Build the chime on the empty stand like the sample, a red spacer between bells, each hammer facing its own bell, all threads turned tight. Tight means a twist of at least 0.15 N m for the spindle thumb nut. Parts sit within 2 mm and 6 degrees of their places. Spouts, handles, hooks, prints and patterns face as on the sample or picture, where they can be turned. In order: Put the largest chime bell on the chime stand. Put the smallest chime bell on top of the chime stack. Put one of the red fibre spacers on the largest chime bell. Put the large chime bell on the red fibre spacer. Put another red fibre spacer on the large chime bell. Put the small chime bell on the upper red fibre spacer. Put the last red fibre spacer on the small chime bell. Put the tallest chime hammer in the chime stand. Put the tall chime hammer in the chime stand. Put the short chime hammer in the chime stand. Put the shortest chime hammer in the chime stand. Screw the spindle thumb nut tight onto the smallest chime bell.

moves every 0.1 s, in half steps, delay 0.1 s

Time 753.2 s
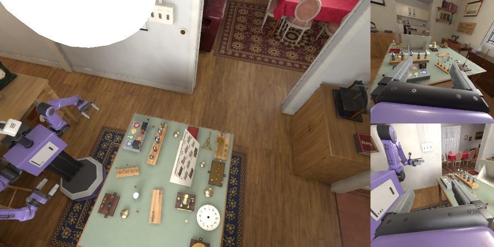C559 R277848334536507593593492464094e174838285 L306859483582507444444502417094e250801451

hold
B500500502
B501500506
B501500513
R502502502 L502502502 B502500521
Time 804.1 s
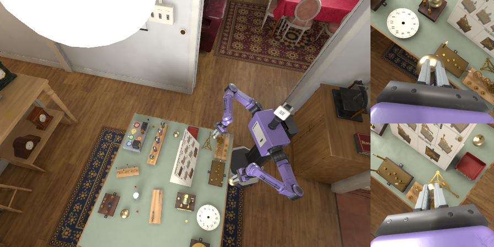C559 R572883457462589474444500583015e608844555 L601883357451586487475500597015e701858331

R524486550
R514494528
R505498513
hold
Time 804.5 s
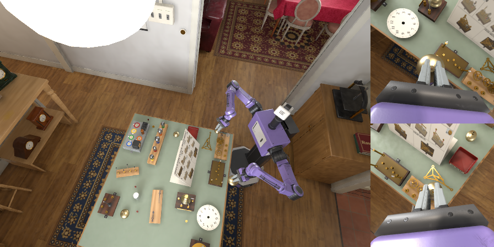C559 R576881465463589475444500583015e611845560 L601883357451586487475500597015e701858331

hold
hold
hold
B499500497
B497500491
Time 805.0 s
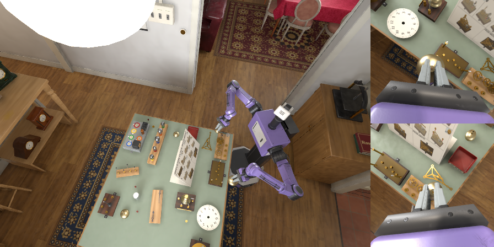C559 R576881466463589475444500583015e612845561 L601883357451586487475500597015e701858331

B495500483
B493500476
B491500470
R498500502 L498500502 B488500464
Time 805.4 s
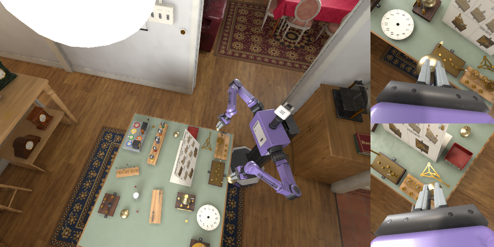C559 R579881474461589477449500586015e621845567 L597883364451586490481500598015e696858332

L498500502 B486501458
R500500502 L498500502 B485501452
R500500502500502500500 B484501447
B482501442
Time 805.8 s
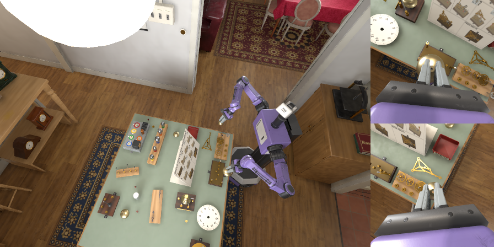C559 R587881492459589483462500592015e642845578 L590883380450586497495500600015e683857334

B480501437
R500500502 B478501432
L500498502 B477502428
B476502424
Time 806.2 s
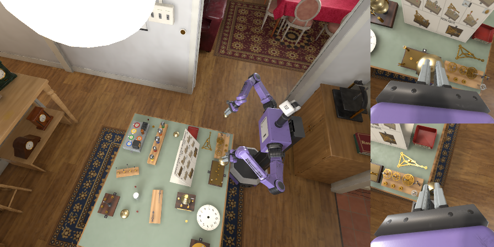C559 R603881515456589492482500598015e674845588 L584883404450586507514500599015e666857341

B475502422
B474502420
B474502417
B473502415
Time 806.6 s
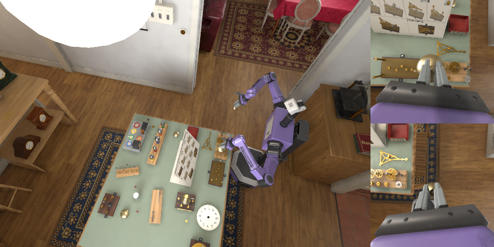C559 R625881535455589501502500600015e704845592 L583883431453586517535500594015e653857350

L498500500 B473502414
B472503413
B472503412
B472503414
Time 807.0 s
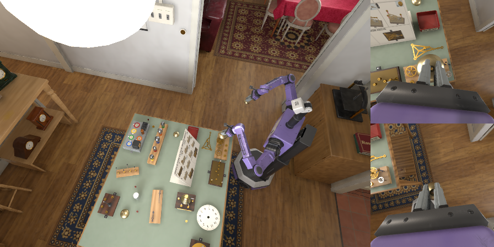C559 R661881555457589514531500595015e758845585 L591883468460586530560500580015e633857372

L500500500 B473503417
B474502418
B474502420
B475502421
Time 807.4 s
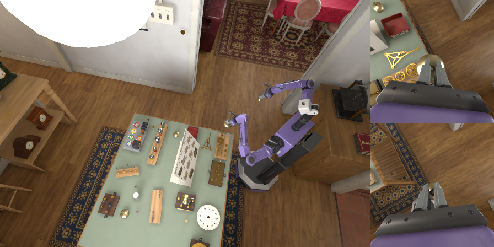C559 R695881563462589524553500585015e796845568 L606883495468586539578500563015e623857392

B476502423
B477502427
B478502431
B480502435
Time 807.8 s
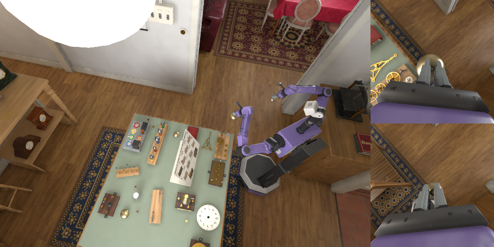C559 R726881562468589531570500571015e826845546 L624883516477586545590500544015e619857412

B481502440
L496500499 B483502446
B484502451
R496500499 L495500497 B486502457
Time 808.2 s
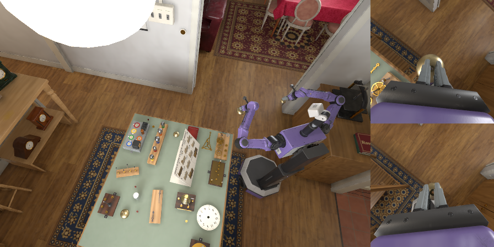C559 R749881557474589536581500558015e845845525 L641883529485586548596500529015e618857427

B488501463
B491501469
R494500501 B493501474
B494501480
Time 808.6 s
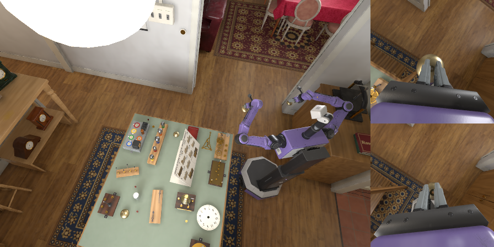C559 R762881553477589539586500550015e854845512 L651883535490586549598500520015e619857435

B496501487
L495500497
B503501499
B507501503
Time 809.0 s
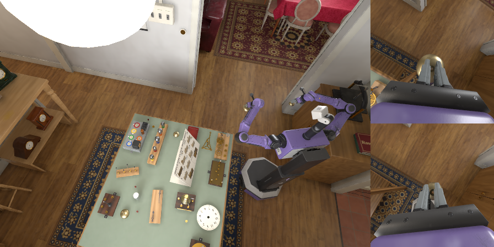C559 R764881552478589539587500549015e855845509 L653883535491586550598500518015e620858437

B513501506
B518501508
B524501510
B529501512
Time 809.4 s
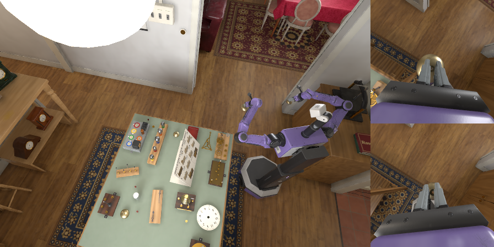C559 R757881559476589538585500553015e851845520 L647883538489586549598500522015e618858438

B534501515
B538501518
B543501521
R494500501500498500500 B548501525
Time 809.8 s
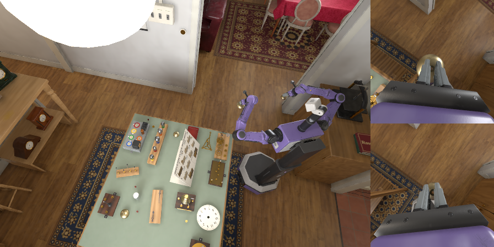C559 R744881575474589536581500559015e840845543 L636883545485586548596500529015e614858444

L496502501 B552501528
B555501531
B559501534
B563502538
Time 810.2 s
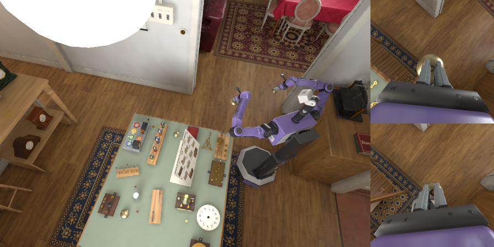C559 R727881593470589534575500566015e828845565 L622883554481586547593500537015e610858450

L496500499 B566502542
B568502543
B571502544
B573502547
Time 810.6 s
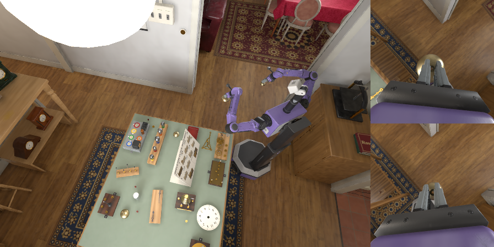C559 R695881618466589529565500576015e796845609 L597883565474586543586500551015e599858460

B574503549
R496500499 B575503550
B576503550
B576503550
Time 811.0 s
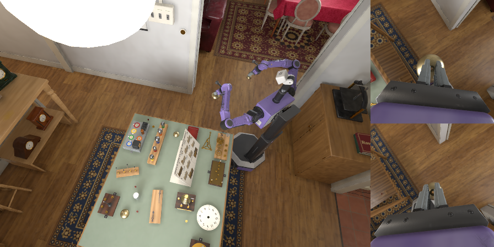C559 R660881639462589523553500585015e762845644 L571883571468586539578500563015e589858468

L499500496 B576503552
B576503552
B575503551
B574503550
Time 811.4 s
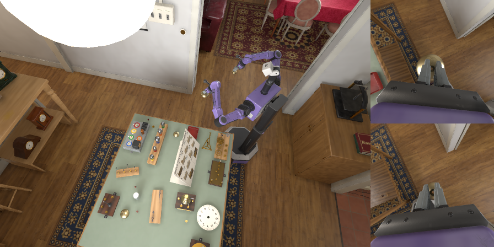C559 R622881654459589517539500592015e722845675 L544883573463586534568500574015e577858474

B572503549
B570503548
B568503546
B566503543
